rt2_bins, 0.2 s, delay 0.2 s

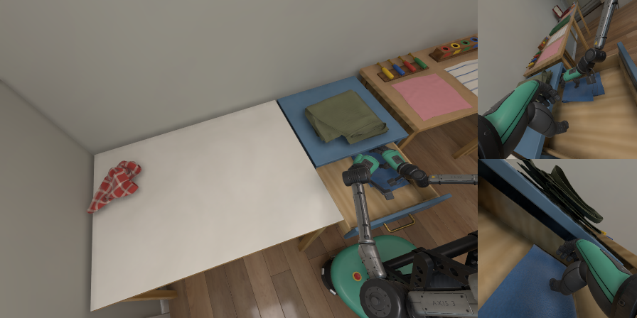R 521 -70 698, 45 1 -89, 89 1 45, 56, tips 10 21 124, 21 93 125, 4 90 126, -13 91 121, -28 93 108. L 417 141 884, 10 -18 -98, -46 86 -21, 47, tips 15 -16 125, 21 -77 125, 4 -78 125, -13 -78 122, -28 -80 109. Base. Camera 158 659 1714, 51 -8 -86, -30 -95 -9

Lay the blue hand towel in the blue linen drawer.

0 114 140 132 129 136 128 105 128 128 128 128 128 128 128 128 128 128 128 128 128 128 128 128 128 128 128 128 128 131 128 128 128 128 128 128 128 128 128 128 128 128 128 128 128 128 128 128
